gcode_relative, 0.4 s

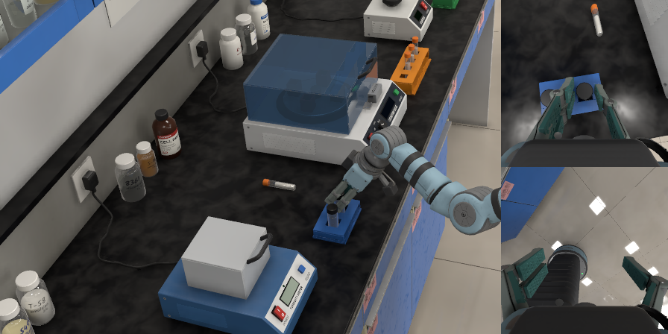R 552 -212 139, 0 0 -100, 0 -100 0, 120. L 554 503 64, 44 32 -84, 58 -81 0, 35. Camera -807 1111 1329, 76 -22 -61, -37 -92 -12

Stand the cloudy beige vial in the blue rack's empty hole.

T2 G91 G1 X-20.9 Y-14.7 Z56.9
